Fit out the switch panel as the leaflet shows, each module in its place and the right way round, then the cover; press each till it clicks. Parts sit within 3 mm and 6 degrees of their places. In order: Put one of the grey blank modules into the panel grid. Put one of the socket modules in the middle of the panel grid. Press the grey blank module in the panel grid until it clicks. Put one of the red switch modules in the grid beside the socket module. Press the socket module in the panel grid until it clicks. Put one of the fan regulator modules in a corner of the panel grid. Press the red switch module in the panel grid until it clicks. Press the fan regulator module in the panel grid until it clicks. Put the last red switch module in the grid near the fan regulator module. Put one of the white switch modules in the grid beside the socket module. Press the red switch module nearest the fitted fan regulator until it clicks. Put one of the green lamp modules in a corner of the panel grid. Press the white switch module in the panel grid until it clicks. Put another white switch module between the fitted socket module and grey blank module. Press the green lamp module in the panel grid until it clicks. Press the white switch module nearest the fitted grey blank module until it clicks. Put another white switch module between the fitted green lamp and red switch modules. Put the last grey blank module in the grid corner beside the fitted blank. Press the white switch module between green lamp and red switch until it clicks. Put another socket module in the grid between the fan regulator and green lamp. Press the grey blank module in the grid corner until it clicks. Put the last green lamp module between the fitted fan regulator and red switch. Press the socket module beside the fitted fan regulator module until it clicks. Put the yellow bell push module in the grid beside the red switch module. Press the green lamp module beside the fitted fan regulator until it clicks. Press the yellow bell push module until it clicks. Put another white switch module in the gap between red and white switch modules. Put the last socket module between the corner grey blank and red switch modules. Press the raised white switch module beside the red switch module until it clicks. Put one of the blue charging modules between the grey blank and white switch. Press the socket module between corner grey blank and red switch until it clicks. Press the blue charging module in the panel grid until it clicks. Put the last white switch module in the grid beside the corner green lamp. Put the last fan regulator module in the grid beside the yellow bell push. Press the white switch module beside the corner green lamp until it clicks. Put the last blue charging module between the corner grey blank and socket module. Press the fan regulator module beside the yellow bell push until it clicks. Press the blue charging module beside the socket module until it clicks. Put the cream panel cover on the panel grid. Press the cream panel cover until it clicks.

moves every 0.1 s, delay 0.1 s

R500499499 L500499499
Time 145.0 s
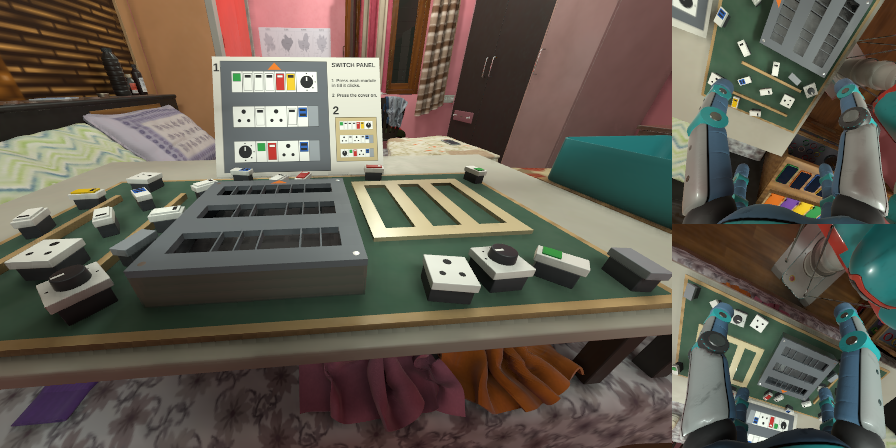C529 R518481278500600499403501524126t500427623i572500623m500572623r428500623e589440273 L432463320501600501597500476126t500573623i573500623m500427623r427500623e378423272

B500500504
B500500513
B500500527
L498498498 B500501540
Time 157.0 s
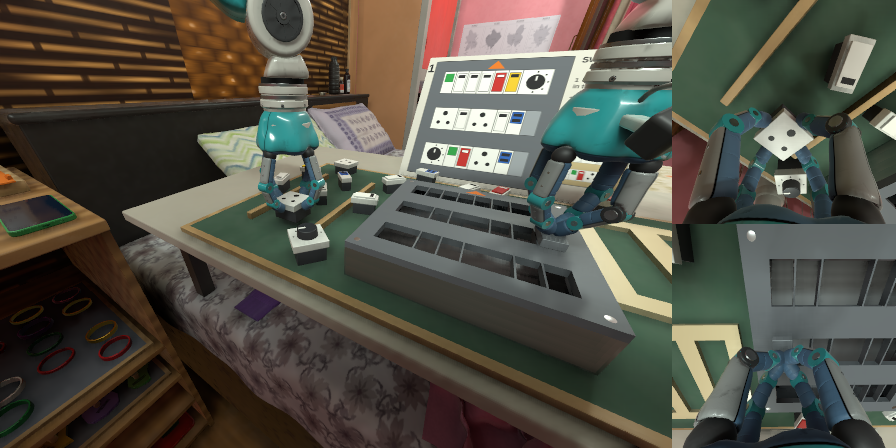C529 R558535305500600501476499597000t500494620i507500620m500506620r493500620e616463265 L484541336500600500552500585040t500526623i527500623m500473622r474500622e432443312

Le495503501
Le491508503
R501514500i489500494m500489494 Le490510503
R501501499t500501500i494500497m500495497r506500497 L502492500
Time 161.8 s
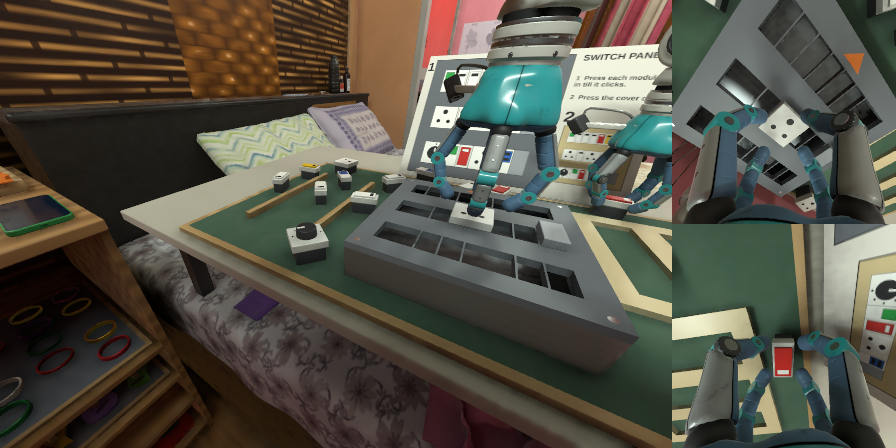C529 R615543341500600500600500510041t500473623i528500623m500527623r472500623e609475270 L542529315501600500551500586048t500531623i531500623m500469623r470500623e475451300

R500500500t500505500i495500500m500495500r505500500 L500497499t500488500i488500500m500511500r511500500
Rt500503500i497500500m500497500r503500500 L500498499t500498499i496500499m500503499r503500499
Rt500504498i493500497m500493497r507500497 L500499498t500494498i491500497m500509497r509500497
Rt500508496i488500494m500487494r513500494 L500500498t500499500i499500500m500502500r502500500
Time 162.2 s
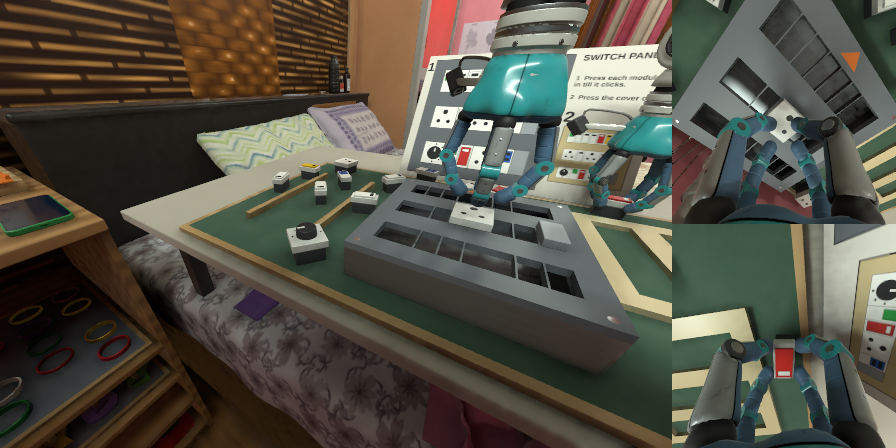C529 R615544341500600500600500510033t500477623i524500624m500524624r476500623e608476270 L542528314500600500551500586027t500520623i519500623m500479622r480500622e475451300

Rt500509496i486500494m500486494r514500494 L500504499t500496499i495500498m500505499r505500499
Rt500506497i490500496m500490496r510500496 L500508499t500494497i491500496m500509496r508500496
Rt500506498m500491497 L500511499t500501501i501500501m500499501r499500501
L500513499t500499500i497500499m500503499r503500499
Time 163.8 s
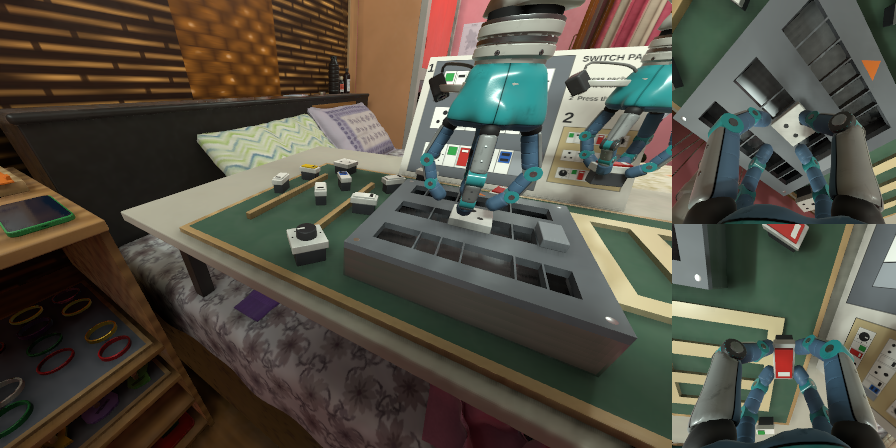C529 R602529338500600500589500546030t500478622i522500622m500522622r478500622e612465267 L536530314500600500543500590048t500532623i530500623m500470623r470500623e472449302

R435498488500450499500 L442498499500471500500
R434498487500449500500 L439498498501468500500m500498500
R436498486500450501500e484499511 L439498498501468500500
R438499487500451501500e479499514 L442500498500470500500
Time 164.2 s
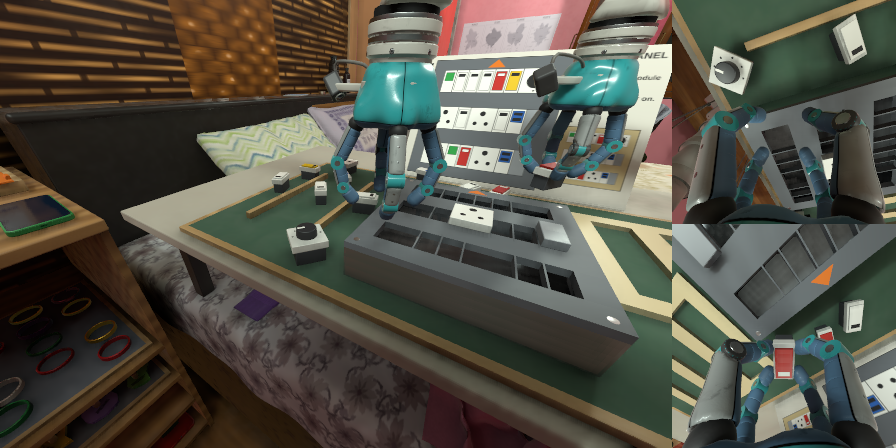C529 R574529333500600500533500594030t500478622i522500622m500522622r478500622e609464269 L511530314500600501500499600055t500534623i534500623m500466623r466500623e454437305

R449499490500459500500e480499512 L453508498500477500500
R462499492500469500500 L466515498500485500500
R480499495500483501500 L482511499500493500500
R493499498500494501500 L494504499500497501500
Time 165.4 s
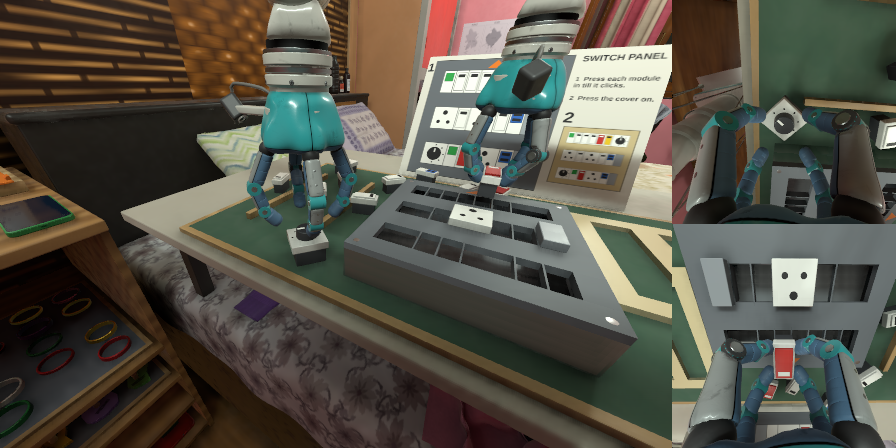C529 R553529329499600500476500597030t500478622i522500622m500522622r478500622e600464275 L492535313500600500468500595056t500534623i534500623m500465623r466500623e440431305

R501508499 L501510499
R500506499t500505498i493499498m500493497r507499498 L500510499
R500504499t500502500i498500499m500497499r502500499 L500510499
R500503499t500499500i501500500m500501500r499500500 L500509499
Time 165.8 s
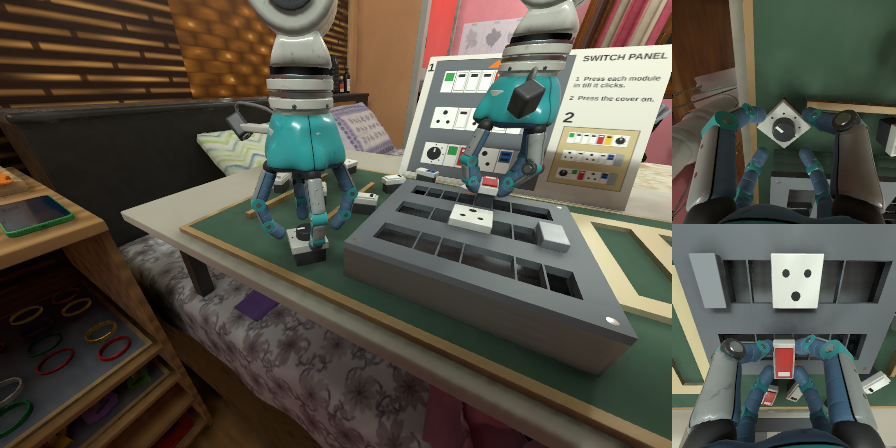C529 R554533329499600499476500597030t500478622i522500623m500522622r478500623e600466275 L492540313500600500469500595056t500534623i534500623m500465623r466500623e442433306

R499502499t500498500i502500500m500502500r498500500 L500507500
Rt500497500i503500500m500503500r497500500 L500504500t500496500i496500500m500504500r504500500
R500499499t500496500i504500500m500504500r496500500 L500502499t500490500i495500500m500510500r510500500
R500497499t500493500i506500500m500507500r493500500 Lt500495500i495500500m500505500r507500500
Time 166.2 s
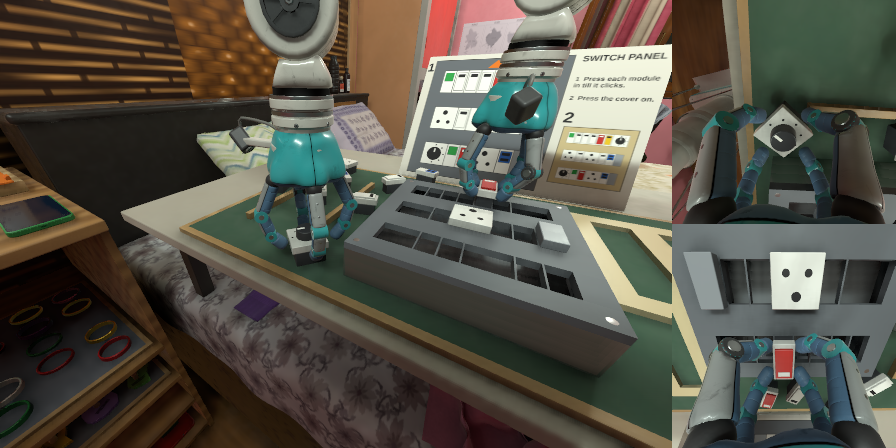C529 R553534329499600500476500597036t500475623i525500623m500524623r475500623e600467275 L492543313500600500469500595052t500532623i533500623m500467623r467500623e444435307

R500489499t500495500r495500500 L500500499t500498500i495500500m500505500r505500500
R500481499t500504500i496500500m500496500r504500500 Lt500498499i497500499m500503499r502500499
R500485499t500511500i489500500m500489500r511500500 Lt500493498i491500497m500509497r508500497
R499492500t500511500 Lt500489496i486500495m500515494r514500495
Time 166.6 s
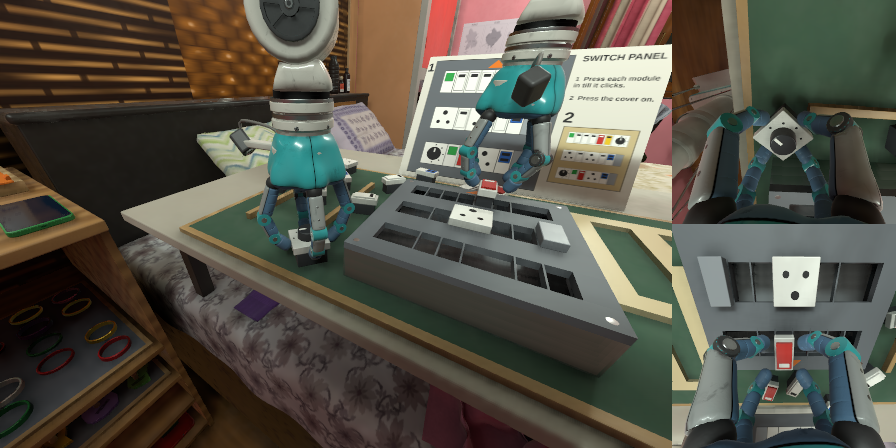C529 R554529329499600500476500597040t500473623i527500623m500527623r473500623e600465275 L492544313500600500469500595042t500528623i529500623m500472623r473500623e444436307

Rt500511500i489500500m500489500r511500500 Lt500488496i484500494m500516494r516500494
R499498499501500499500t500511500i489500500m500489500r512500500
R500499499t500502499i495500498m500496498r505500498
R500500499t500501500i497500500m500498500r502500500 L499497499
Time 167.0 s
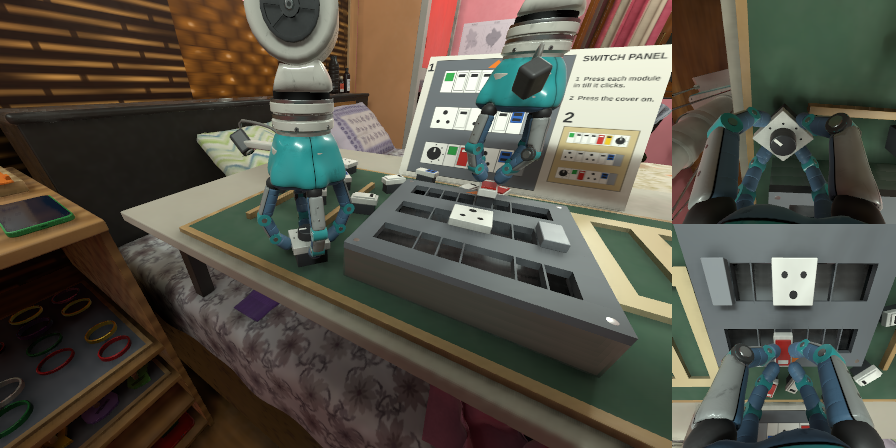C529 R553528329500600500476500597013t500487623i514500623m500514623r486500623e600464275 L492544313500600500469500595039t500526623i528500622m500474622r475500622e444436307

R500505499t500501500i498500499m500498499r502500499 L500494499500503500500
R500509499t500506498i492500497m500492497r508500497 L501489499500505500500
R500510499t500504501i497500501m500496501r504500501 L502481499500509500500
R499513499t500502499i496500499m500497499r504500499 L503476499500513500500
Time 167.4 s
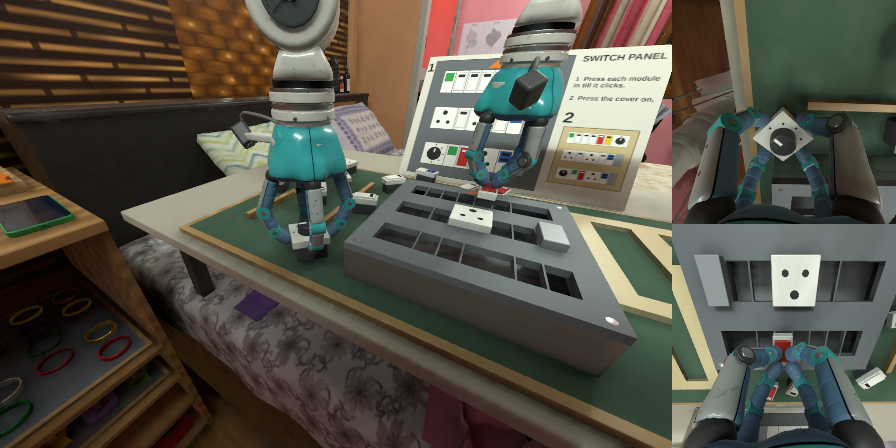C529 R553531329500600500476500597006t500490622i509500621m500510621r491500621e600465275 L493541313501600500474500597039t500526623i528500622m500474622r475500622e443435307

R499519500t500505498i491500496m500492496r508500496 L505474498499521500500
R500521499t500510495i485500492m500486492r514500492e498510502 L507475497499528501500
R500520499t500509496e499508501 L509482498500532500500
R500513500t500507497i489500494m500488494r511500494e499506501 L511489499500533500500
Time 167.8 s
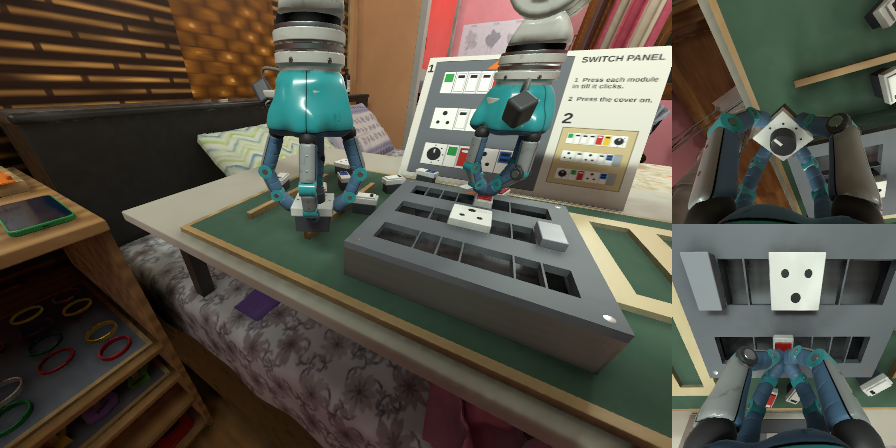C529 R553534330500600501476499597001t500493620i506500620m500507620r494500620e599467276 L495530312500600500509500600039t500526623i528500622m500474622r475500622e439432307

R500500500t500500499i497500497m500496497r503500497e500499500 L513495499499534501500
R502487501t500488502i511500501m500511501r489500501 L515499498499534500500
R508484508500503500500t500480502i521500502m500520502r479500502 L516499496500534500500
R516489516500508500500t500481503i521500503m500520503r479500503 L517498494500535500500
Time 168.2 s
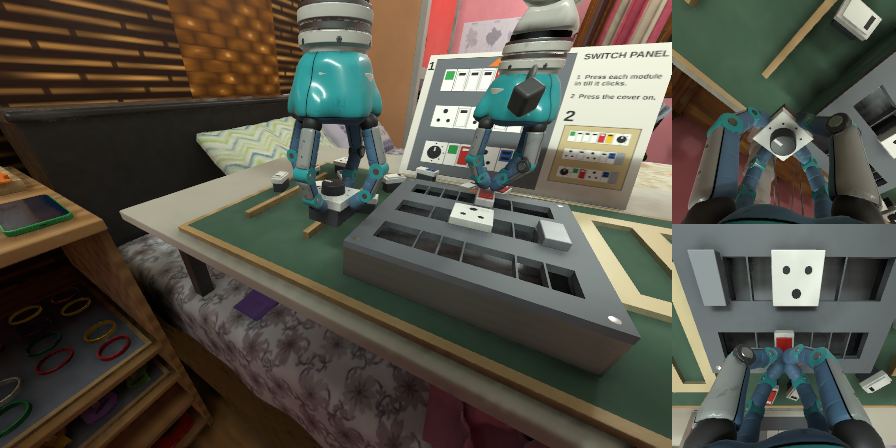C529 R554531330500600500476500597011t500487621i510500621m500511621r490500620e599465275 L501528311501600500557500582039t500526623i528500622m500474622r475500622e439434307

R530496530500514500500t500489501m500514502 L521498493500540500500
R540501541500518500500r493500501 L523499494500545500500
R538508539500517500500 L522499494500547500500
R529514529501513500500 L519499494499546500500e514512502
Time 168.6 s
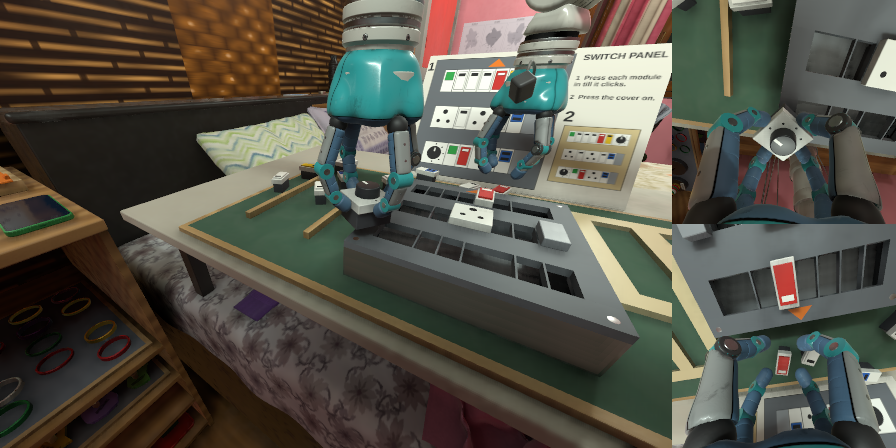C529 R568531344500600499498501600042t500472623i528500623m500528623r472500623e595467277 L510528309501600500595499532039t500526623i528500622m500474622r475500622e445440309

R516511516501507500500 L516499495500546500500
R506504505 L513499496500545500500
L509498497500537500500
L506499498500527499500
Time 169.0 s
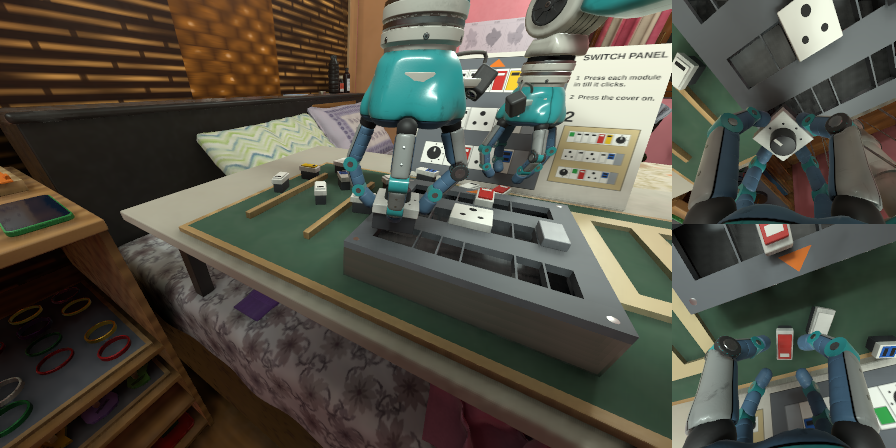C529 R574535351500600500507500600043t500472623i528500623m500529623r472500623e587473280 L517528307501600500594499465039t500526623i528500622m500474622r475500622e450445310

L503499498500515499500
L500499499500505500500
L500498499
hold
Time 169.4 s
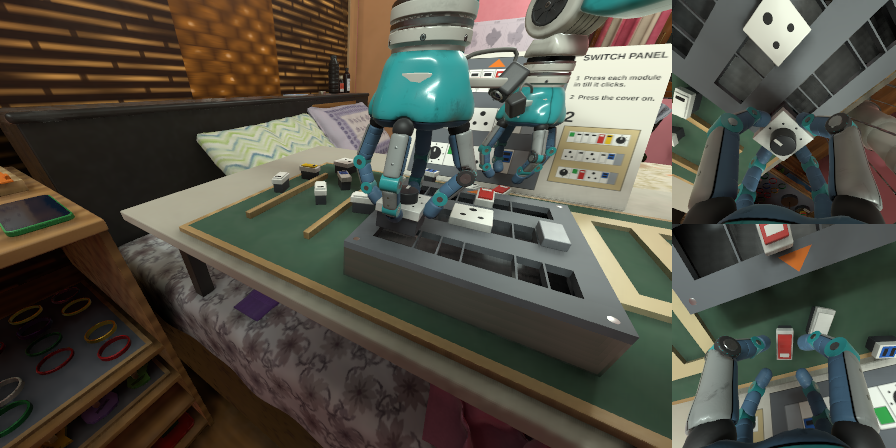C529 R574535351500600500507500600043t500472623i529500623m500529623r472500623e588473280 L518528307502600500585498448039t500526623i528500622m500474622r475500622e450447310

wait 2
L499502499
L498506499500499499500
L498507499
L499506499
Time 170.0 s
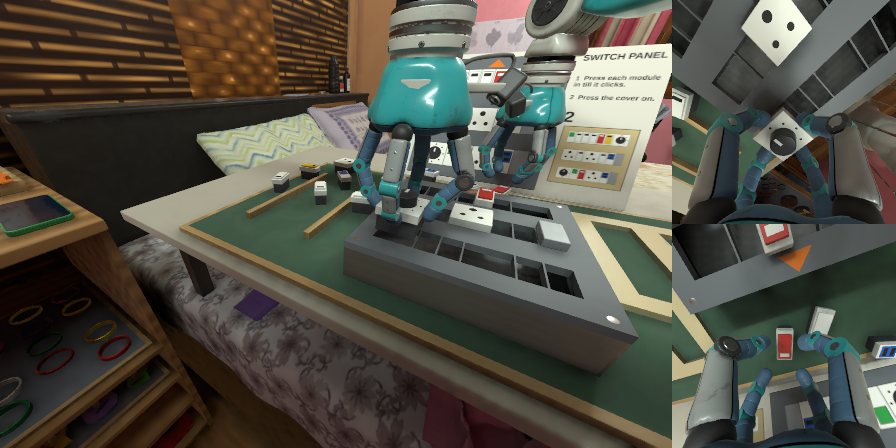C529 R574535351500600500507500600043t500472623i529500623m500529623r472500623e588473280 L518530307502600500586498448039t500526623i528500622m500474622r475500622e450448311

L500507499
L500508499t500491497i489499496m500512496r511499496
L500507499t500497499i496500499m500504499r504500499
L500504499t500501500i501500500m500499500r499500500
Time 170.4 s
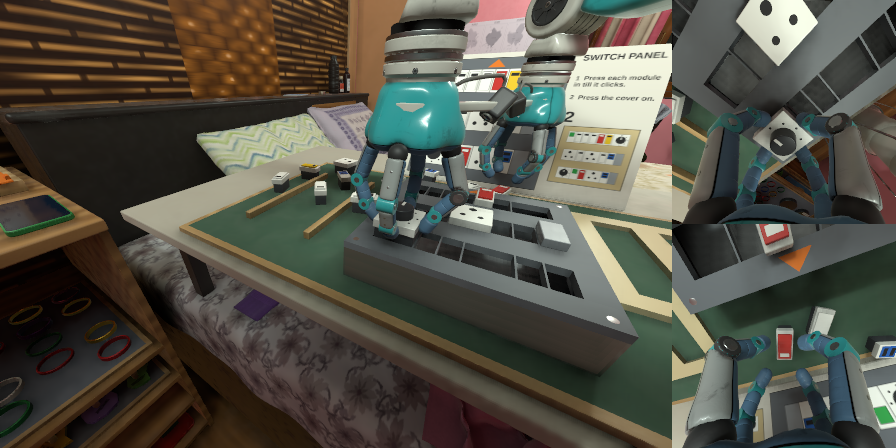C529 R574535351500600500507500600043t500472623i529500623m500529623r472500623e588473280 L518534307503600500586498449040t500526623i528500622m500474622r475500622e451450311

L500501499t500502500i502500500m500498500r498500500
Lt500503500i503500500m500497500r497500500
Lt500504500i504500500m500496500r496500500
L500496499t500505500i504500500m500496500r495500500
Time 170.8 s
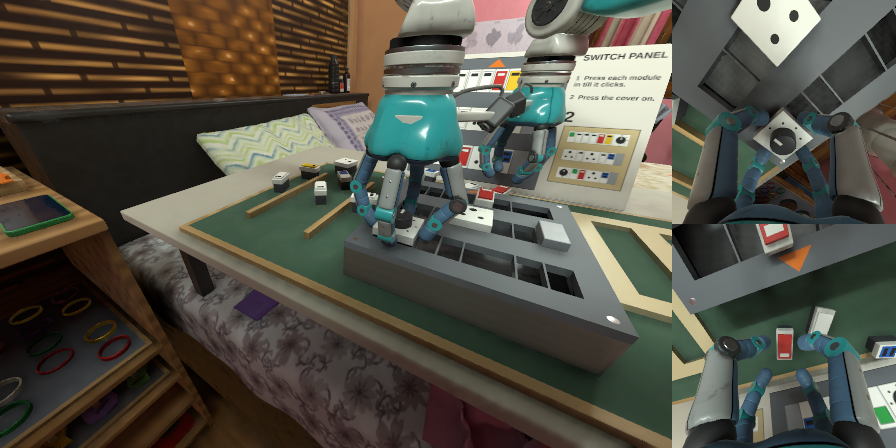C529 R574535351500600500507500600043t500472623i529500623m500529623r472500623e588473280 L518535307503600500586497449045t500529623i530500623m500471623r472500623e451451311

L500485499i502500500m500496500r495500500
L500476499500498500500t500495500i496500500m500504500r504500500
L500481499500487500500t500489500i489500500m500510500r510500500e500486496
L499492500500474501500t500494500i494500500m500506500r505500500e505488495
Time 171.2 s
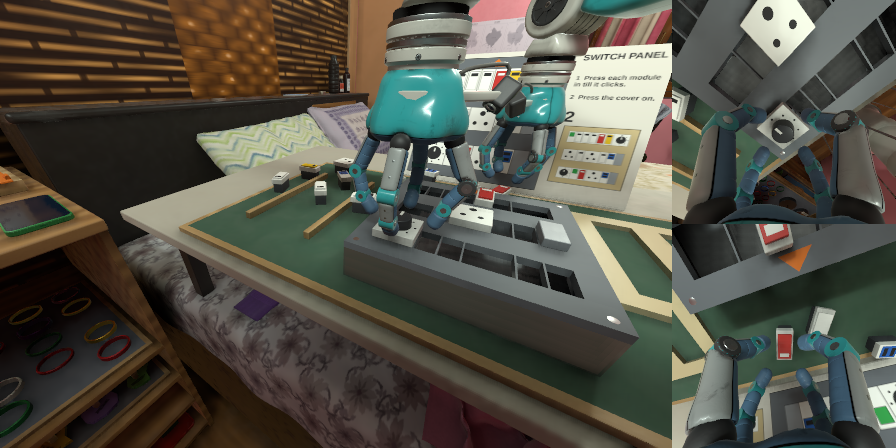C529 R574535351500600500507500600043t500472623i529500623m500529623r472500623e588473280 L518530307503600500586497450051t500532623i533500623m500468623r468500623e450448311

R500499500 L500498500500465501500t500496499i493500499m500507499r506500499e506493496
L500499500501462501500t500497500i498500500m500503500r502500500
L500499500501464501500t500498499i497500499m500503499r503500499
L500500499501469501500t500494498i492500497m500508497r508500497
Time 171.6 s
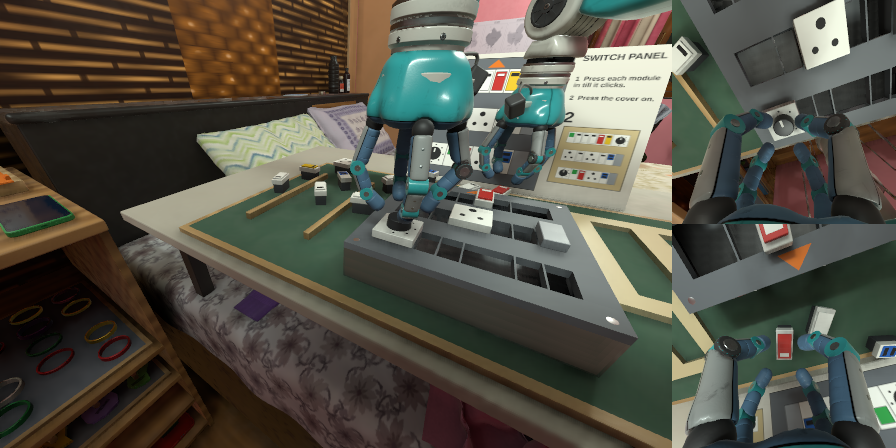C529 R574535351500600500507500600043t500472623i529500623m500529623r472500623e587473280 L518528307501600500600499496035t500524623i525500622m500476623r476500622e452444309

L500504499500482500500t500499500i499500500m500501500r501500500
R499499499 L500508499500494500500t500497499i495500499m500505499r505500499
R499504500 L499511499t500502502i502500502m500497502r498500502
R500510501500501500500 L499512499t500499500i498500500m500502500r502500500
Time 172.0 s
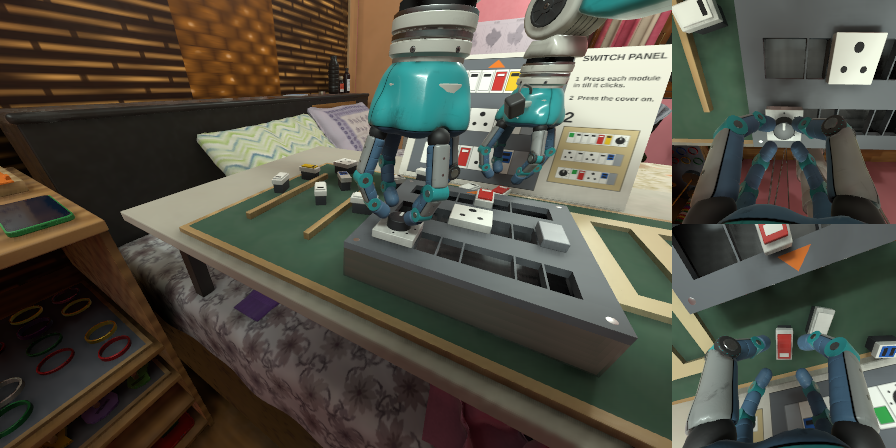C529 R574535351500600500507500600043t500472623i529500623m500529623r472500623e587473280 L518531307500600500597500525027t500521622i521500621m500480622r480500621e454444308

R500514501 L500515500t500502501i503500501m500498501r497500501
R500515500 L499518500t500502501i501500501m500498501r498500501
R500513500 L499518500t500503502r497500502
R501509501t500504500i495500500m500495500r504500500 Lt500500501i498500500m500502500r501500500
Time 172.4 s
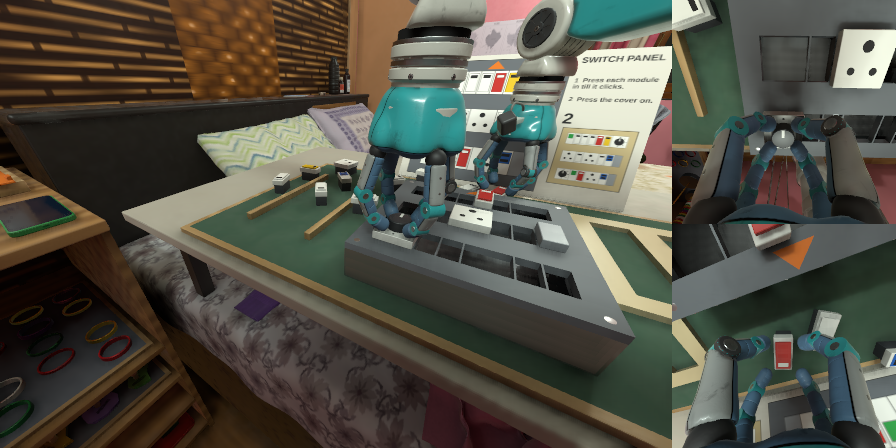C529 R574541352500600500508500600043t500472623i529500623m500529623r472500623e585477281 L518534308501600501597499525027t500520621i520500622m500479621r480500621e455446309

R502505502r505500500 Lt500496499i492500497m500508498r508500498
R501502502t500504500i495500500m500495500r505500500 L498515499t500494498i489500496m500511496r510500496
Rt500504500i495500500m500495500r505500500 L498499499t500499499i495500498m500507498r504500498
Rt500501500i499500500m500499500r501500500 L496483500499501501500t500506502i505500502m500497502r494500502
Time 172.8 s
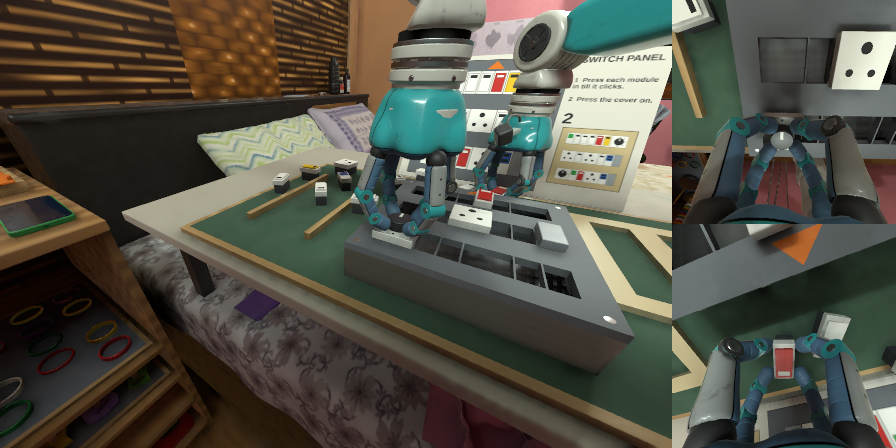C529 R574544352500600500508500600035t500475623i524500623m500524623r475500623e584479281 L519534308501600501597499525025t500518620i518500621m500480620r483500620e455446309

Rt500504498i493500497m500493497r507500497 L494480507500505500500t500512503i511500503m500490503r488500503
R499495498t500508496i487500494m500487494r513500494 L490488517500510500500m500489503r488500503
R498485497t500509496i486500494m500486494r514500494 L484497533499519501500t500506501i508500501e483507507
R495472494500499500500t500506498i490500496m500490496r510500496 L477499546499527500500
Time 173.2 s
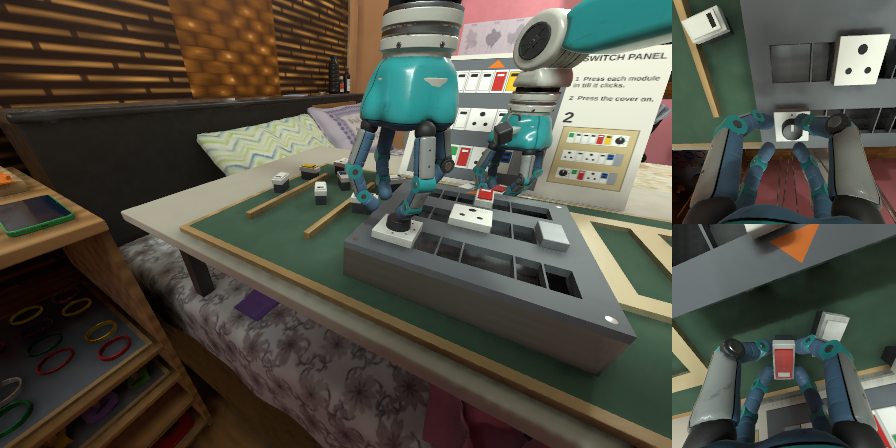C529 R574544352500600500508500600031t500477622i522500623m500522623r478500622e584478281 L516529311500600500598500518039t500527623i525500623m500474623r474500623e450444310

R486465484500498500500e524473493 L475498547500529500500r499500500
R478464474500497500500e528470489 L477498544500529500500
R471471465500495500500i490500496m500490496r511500496e526474488 L477498545500530500500
R462485456499492500500t500508497i488500495m500488495r512500495 L475499550499533500500
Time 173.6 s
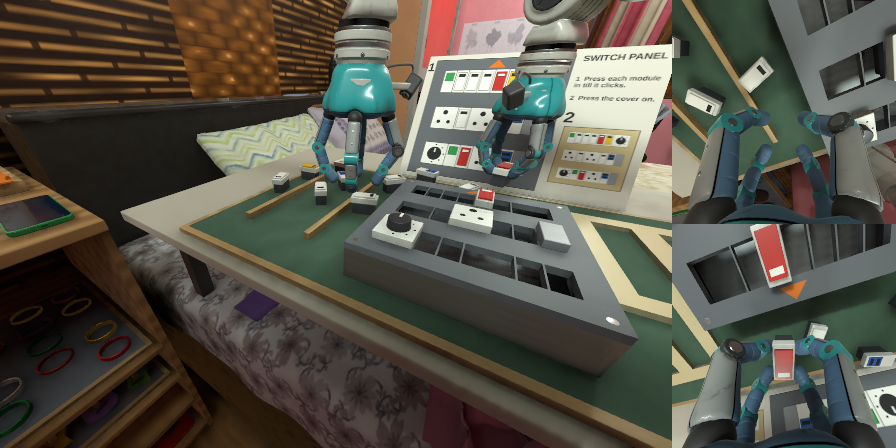C529 R568530345500600500505500600030t500478622i521500622m500521622r478500622e594468278 L506529332500600500597500476044t500529623i529500623m500471623r471500623e441450313

R455495449499490500500t500509496i487500494m500487494r514500494 L475504549499531500500
R454499447500488500500i486500494m500486494r515500494 L479514539500524500500
R454499447500487501500e502493498 L487516525501516500500
R453499446499489501500e494493502 L494509512
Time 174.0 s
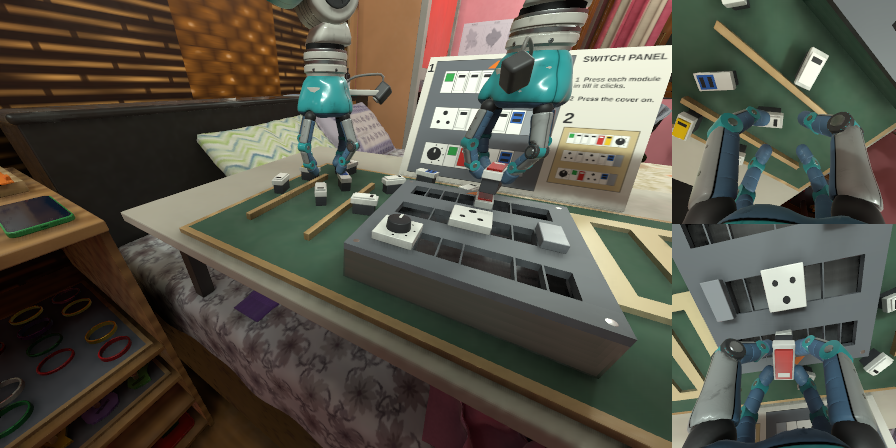C529 R550527324500600500490500600029t500478622i521500622m500521622r478500622e601462274 L496533352500600499578499438044t500529623i529500623m500471623r471500623e437459315

R457500451499492500500e490494504 L499502503501502500500
R466502460499494500500t500507497i488500495m500488495r512500495e489498505
R477503473499496501500t500506498i490500496m500490496r510500496e491500504
R489503487t500505498i491500496m500491496r509500496
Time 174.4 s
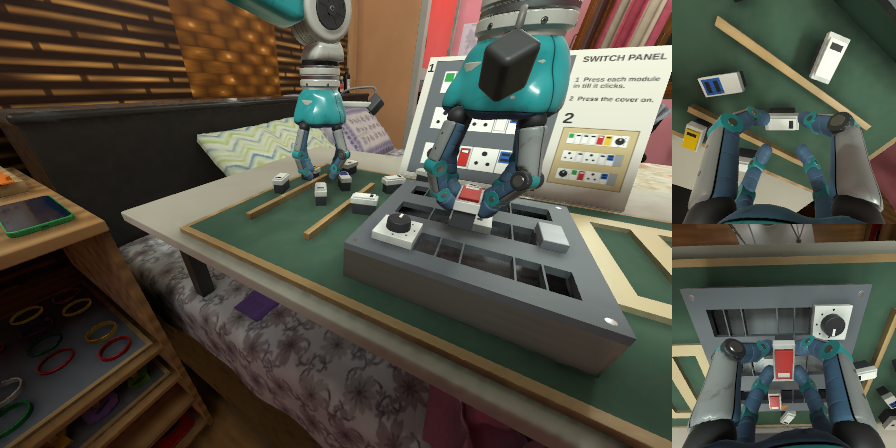C529 R532528304500600500477500597029t500478622i521500622m500521622r478500622e597460275 L494535356500600500574500432044t500529623i529500623m500471623r471500623e437462316

R497501496
Ri491500497m500491497
hold
hold
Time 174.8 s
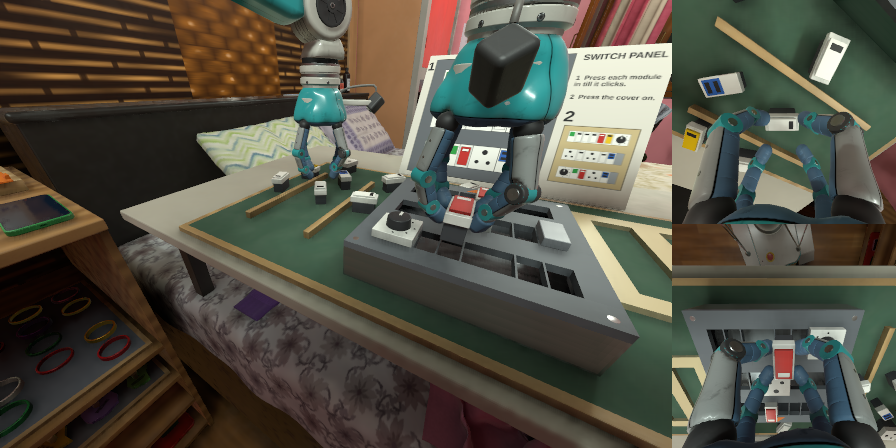C529 R529528300499600499476501597030t500478622i521500622m500521622r478500622e596459276 L494535356500600500574500433044t500529623i529500623m500471623r471500623e437461316

hold
hold
hold
hold
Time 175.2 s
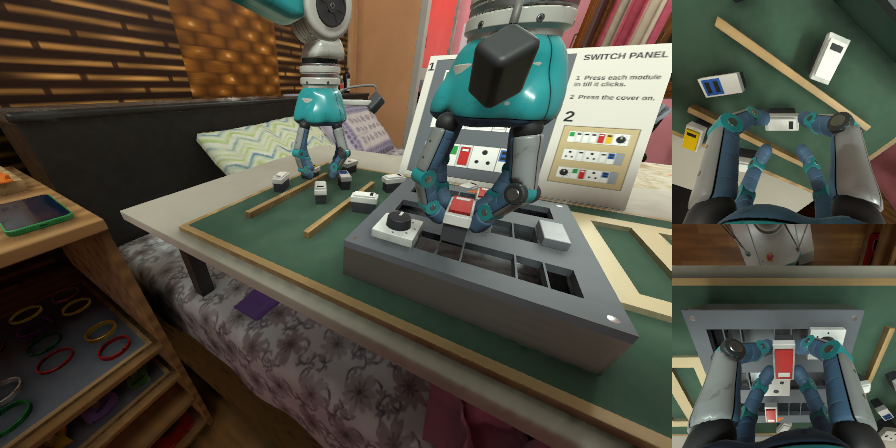C529 R530528300499600499476501597030t500478622i522500623m500522623r478500622e596459276 L494535356500600500574500433044t500529623i529500623m500471623r471500623e437461316

R501504500501500500500 L499499500
R501510499 L498500500
R500510499501500500500 L498502500
R500507499t500504498i493500497m500493497r507500497 L499504500
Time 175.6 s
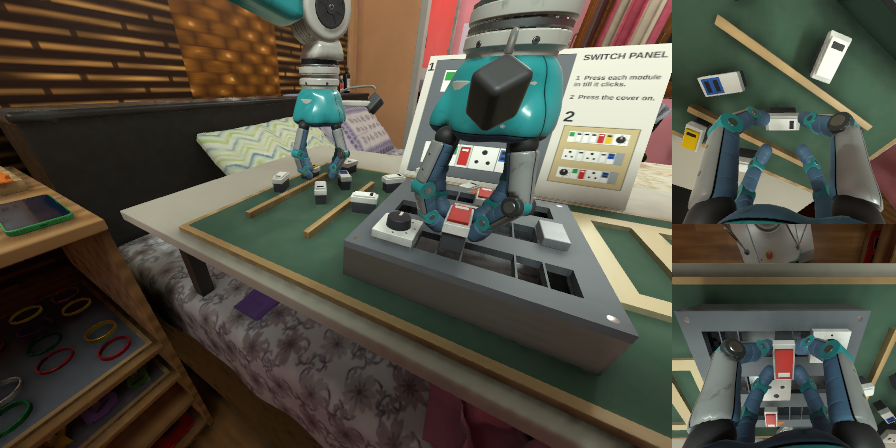C529 R530531300499600500476500597030t500478622i522500623m500522623r478500622e596461276 L494535356500600500574500433044t500529623i529500623m500471623r471500623e437461316

R500504499t500501499i498500499m500497499r503500499 L499505501
R499503499t500499500i501500500m500501500r499500500 L499506500
R500502500t500498500i502500500m500502500r498500500 L499507500
Rt500497500i503500500m500503500r497500500 L500507500
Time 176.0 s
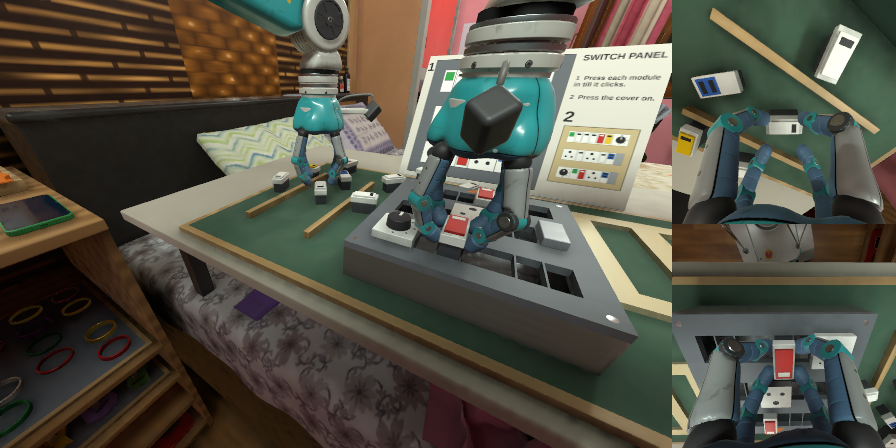C529 R530533300499600500476499597033t500477622i523500623m500523623r477500622e596462276 L493538356500600500574500433044t500529623i529500623m500471623r471500623e437463316

Rt500496500i504500500m500504500r496500500 L500507499
R500497499t500494500i507500500m500508500r493500500 L500507499
R499489499t500496500m500506500 L500505499
R499481499t500503501i496500501m500496501r503500501 L500503499
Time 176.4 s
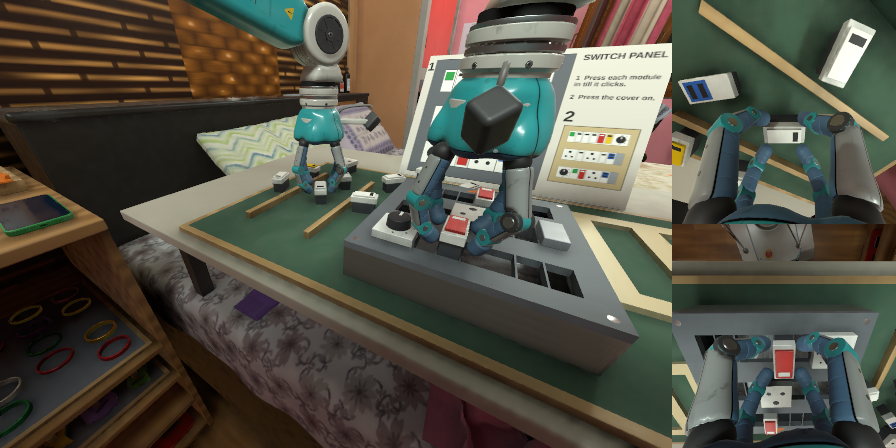C529 R530533301499600500476500597043t500471622i528500623m500528623r472500622e596462276 L494542356500600500574500433044t500529623i529500623m500471623r471500623e438465316

R500484499t500510501i489500501m500489501r510500501 L499501499
R500492499t500510500i488500500m500488500r511500500 L499500499t500496500i496500500m500505500r504500500
R499497499500500499500t500512500i486500499m500487499r513500500 L500500500t500495500i495500500m500506500r505500500
Rt500512500i493500499r512500499 Li495500500r505500500
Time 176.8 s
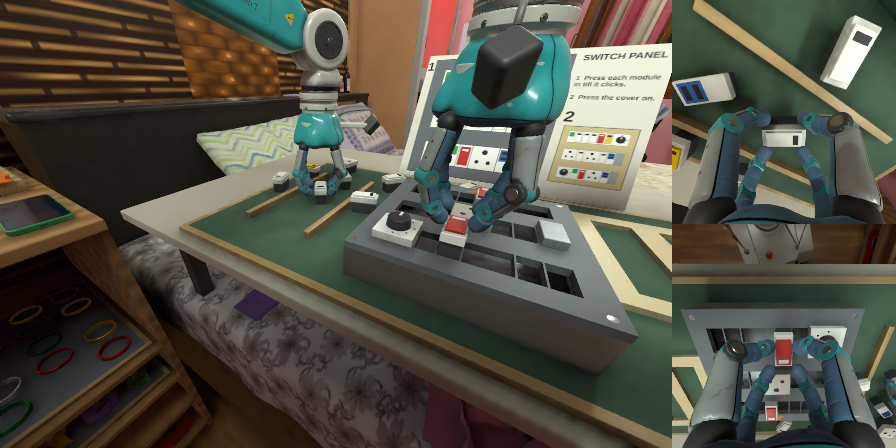C529 R530528301499600500476499597026t500480623i520500624m500520624r479500623e596459276 L493543356500600500574500433041t500527623i528500623m500473624r473500623e437466316

Rt500505501i494500500r505500500 Lt500495500i495500500m500506500r505500500
R500500499t500505500i495500500m500495500r506500500 Lt500499500i499500500m500502500r501500500
R500504499t500503498i494500498m500495498r505500498 Lt500496498i493500497m500508497r507500497
R500509499t500502500i497500500m500497500r503500500 Lt500492496i487500494m500514493r513500494
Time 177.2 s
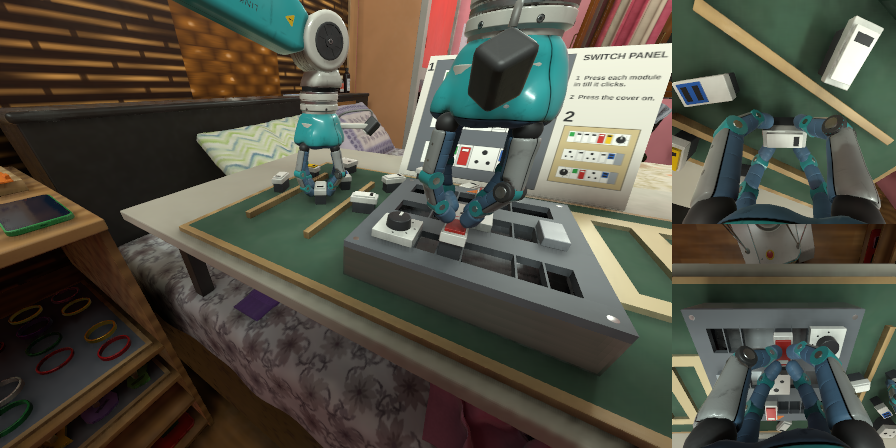C529 R530528301500600500476500597010t500489623i512500623m500512623r488500623e596459276 L494543357500600500574500433033t500524623i524500623m500477624r476500624e438466316

R500511499t500503499i495500498m500496498r505500498 Lt500489495i484500493m500517492r516500493
R500514499t500507497i491500495m500491495r509500495 L500498499499499500500m500515493
R500518500t500511494i485500491m500486491r515500491 L501492499499497500500t500491496r513500494
R500521500i487500493m500488493r512500493 L502485498500496500500
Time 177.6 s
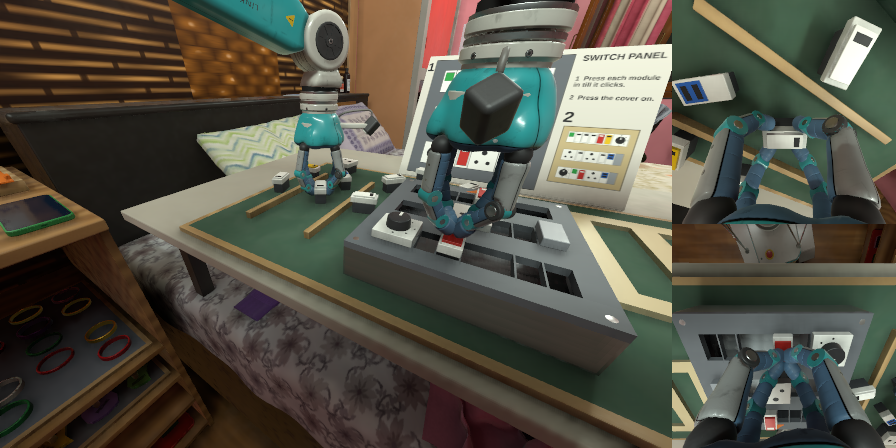C529 R529532301500600501476499597000t500494621i507500621m500507621r493500621e596462276 L494543356500600499575500434029t500522622i522500622m500479622r479500622e438467317

R501519500t500507496i488500493m500488493r512500493 L503480497501493500500
R501513500m500489494r511500494 L504478496500489500500
R501501500t500500499i496500497m500497497r504500497 L507477494500483500500
R502488500499501499500t500487502i511500501m500511501r489500501 L511476492500476500500e505480496
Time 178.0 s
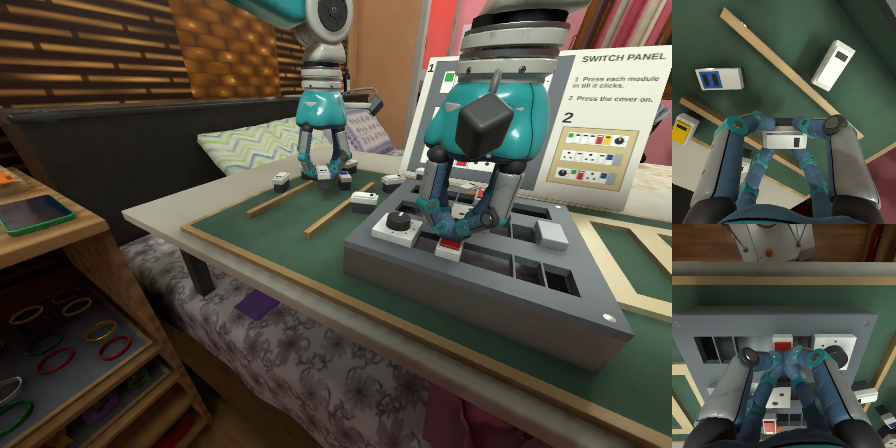C529 R530534301500600501476499597000t500494620i506500620m500507620r494500620e596463277 L495534355500600500583500445029t500522622i522500622m500479622r479500622e438462316

R511485499500502500500t500478503i521500503m500521503r479500503 L514479488500472500500
R522490499501504500500t500480503i521500503m500520503r479500503 L516484484500471500500
R540497500500508500500t500488501 L517492482500470500500
R556499502500512500500e542495474 L519497482501468500500
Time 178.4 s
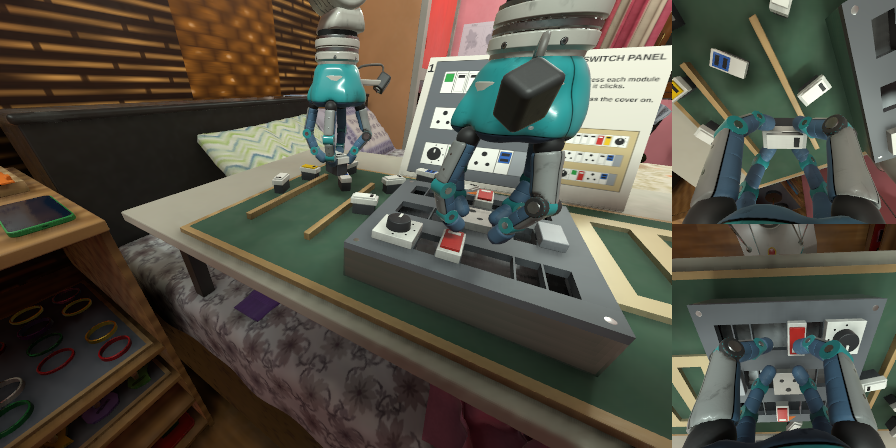C529 R537530301500600500481500598038t500473623i525500623m500525623r475500623e600461274 L502527349500600499599500484029t500522622i522500622m500479622r479500622e441455315

R564499501500516500500m500503500e544493468 L524499477501461500500
R566498500500519500500 L529498472501454499500
R566498500500522500500 L531498471500450499500
R566498501500524500500 L532499471500449499500
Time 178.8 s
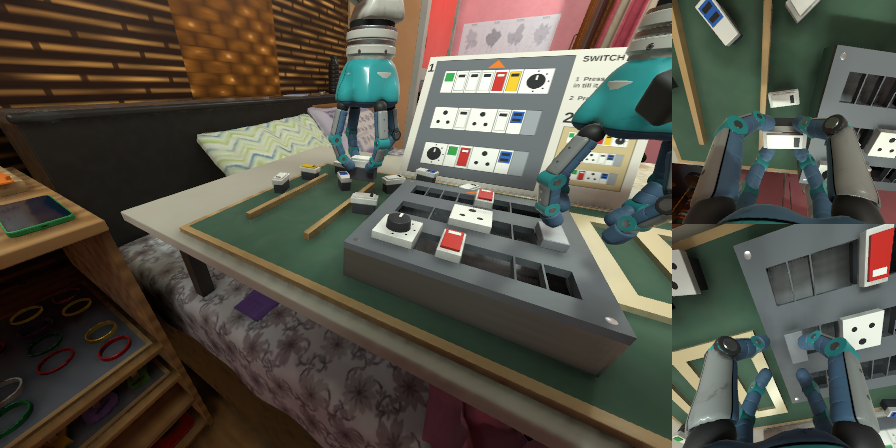C529 R565530301500600500507500600044t500471623i529500624m500529623r471500623e618459261 L513527339501600500589499545029t500522622i522500622m500479622r479500622e448451312

R566498501500524500500 L532499471500449500500e530488486
R567498501500524500500 L531498471500449500500
R567499500500524500500e518497469 L529497473500450499500
R566498501500524500500 L526498476500451499500
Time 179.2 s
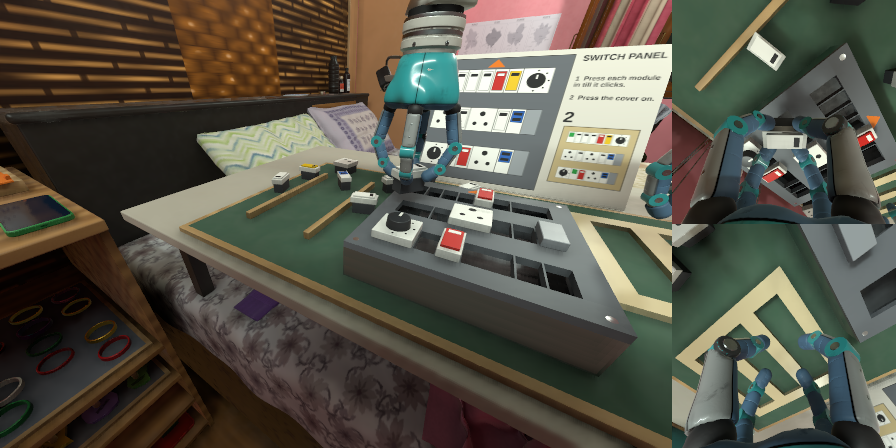C529 R594530302500600500543500590044t500471623i529500624m500529623r471500623e631459245 L527527326501600499533501594029t500522622i522500622m500479622r479500622e461446307

R565498501500524499500 L519499482500459500500
R566499500500524499500 L513499487500469500500
R565498501501523500500 L506499493500483500500
R565498501501522500500e504503492 L501499498500494499500
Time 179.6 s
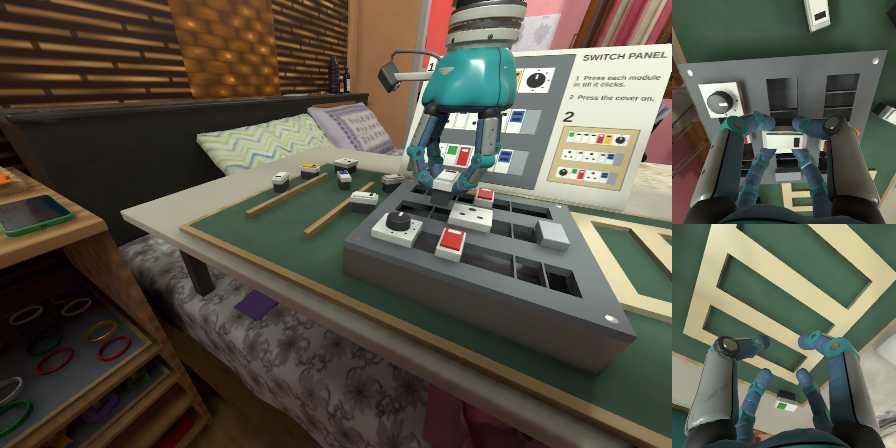C529 R624530302500600500573500569044t500471623i529500624m500529623r471500623e636459234 L534527319502600499479501598029t500522622i522500622m500479622r479500622e469444301

R565498501500519500500e501503499
R564500501500515499500e499506505 L500499500500500500500
R553508500500511499500 L500499499
R539515500500508500500
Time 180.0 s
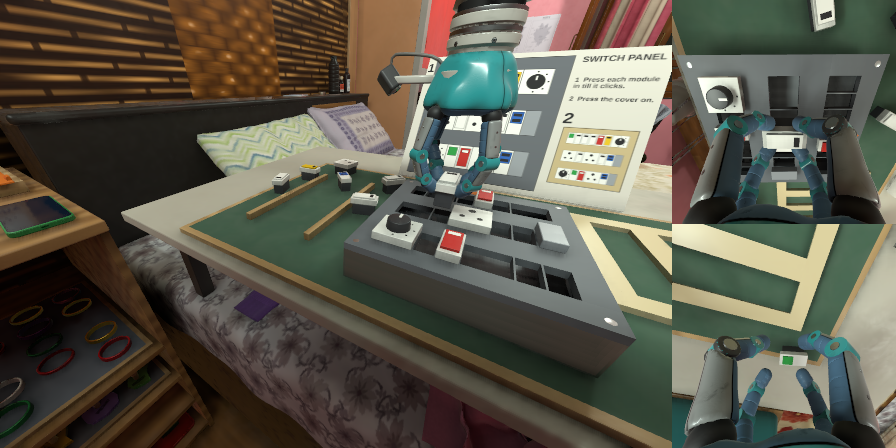C529 R652531303500600500588500547044t500471623i529500624m500529623r471500623e637461233 L535528319502600499476502597029t500522622i522500622m500479622r479500622e470444301

R521510500
hold
hold
hold
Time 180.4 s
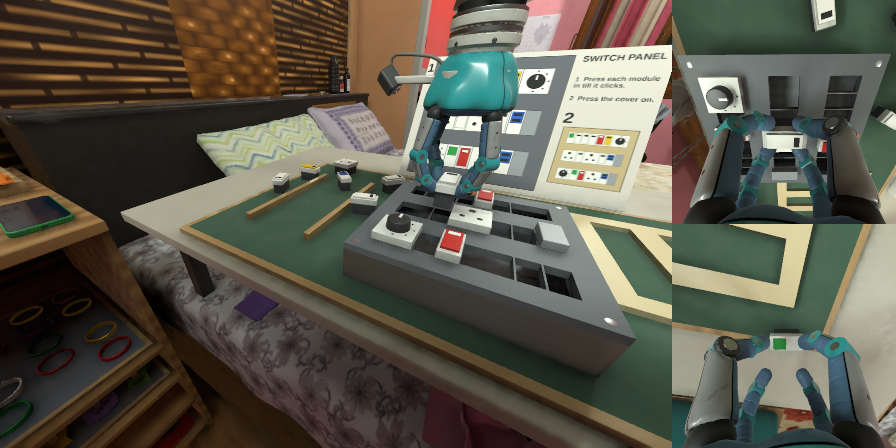C529 R660535303500600500590500543044t500471623i529500624m500529623r471500623e636466236 L534528319502600499477502597029t500522622i522500622m500479622r479500622e470444301

R500500501 L500506500500499500500
R500502502 L499512500i486501494m501514493r512501495
R500506502500501500500 L499511499500499500500
R500509502 L500507499t500493498i489501496m501511496r509501497
